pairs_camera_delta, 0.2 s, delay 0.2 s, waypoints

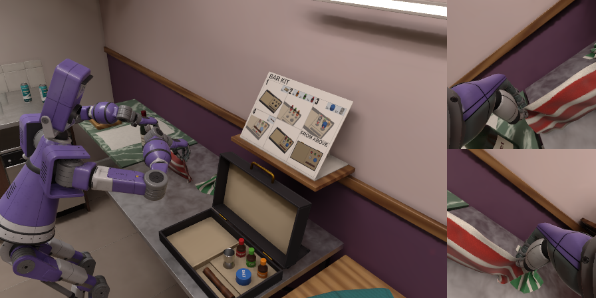R -196 41 1840, 20 78 59, 78 -49 38, 0, tips 14 39 124, 19 51 126, 4 50 125, -13 47 122. L -369 -73 2048, 20 78 60, -78 49 -38, 0, tips 15 -37 124, 21 -52 125, 5 -50 126, -12 -47 122. Base. Camera 1077, 0 -88 -48

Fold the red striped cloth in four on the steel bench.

R: position x=-3 y=+1 z=-1 rotation rx=-0.2 ry=-0.1 rz=+0.1 grip=+1 thumb thumb_x=+4 thumb_y=+22 thumb_z=-9 index index_x=+0 index_y=-14 index_z=-6 middle middle_x=+0 middle_y=-5 middle_z=-3 ring ring_x=+0 ring_y=+0 ring_z=+0 | L: position x=-2 y=+2 z=-1 rotation rx=-0.2 ry=+0.0 rz=+0.2 thumb thumb_x=+2 thumb_y=-21 thumb_z=-8 index index_x=-1 index_y=+10 index_z=-5 middle middle_x=+0 middle_y=+8 middle_z=-4 ring ring_x=+0 ring_y=+0 ring_z=+0 | base forward=+0 left=+0 turn_left=+0.0
